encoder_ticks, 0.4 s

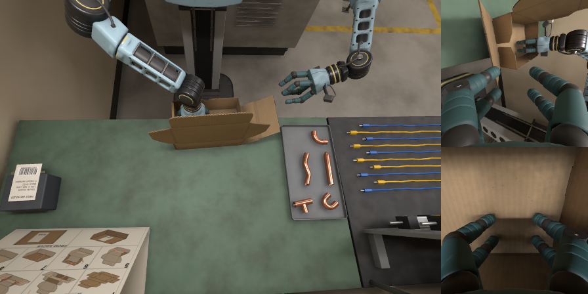R joints 95 15 -120 85 -82 62 -26, 471 -45 17, 0 0 -100, 6 -100 0, 51, tips 18 -34 131, 19 33 131, -19 33 131, -19 -33 131. L joints 21 83 -34 100 -37 66 -99, 430 276 157, 12 -86 -50, -9 -51 85, 39, tips 19 28 131, 19 -28 131, -19 -28 131, -19 28 131. Torso joints 720. Base. Camera 829 -11 795, -31 8 -95, 5 100 6
3129,2219,680,3021,1114,2750,1749,51,18,-34,131,19,33,131,-19,33,131,-19,-33,131,2284,2994,1665,3180,1631,2798,926,39,19,28,131,19,-28,131,-19,-28,131,-19,28,131,720,0,0,2048

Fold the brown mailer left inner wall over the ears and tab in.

3117,2216,676,3010,1111,2741,1744,36,18,-32,131,19,31,131,-19,30,132,-19,-35,132,2287,2957,1661,3136,1624,2822,901,39,19,28,131,19,-28,131,-19,-28,131,-19,28,132,719,0,0,2048
